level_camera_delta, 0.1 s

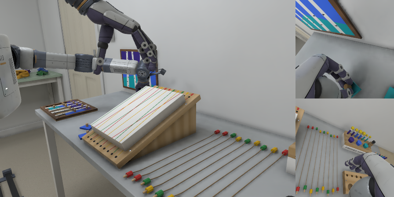R -56 66 511, 0 100 0, 97 0 24, 96, tips 15 -12 123, 21 106 124, 4 106 125, -13 107 122, -28 104 102. L -27 357 1255, 0 100 0, 15 0 -99, 4, tips 15 -37 125, 24 -55 125, 6 -58 126, -10 -40 65, -21 -39 58. Base. Camera 397, -1 27 96, 100 5 0

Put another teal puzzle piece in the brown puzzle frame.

R500500500 L500481500500500500496t500497499i500501500m500503499r500500499l501500499 B500500500
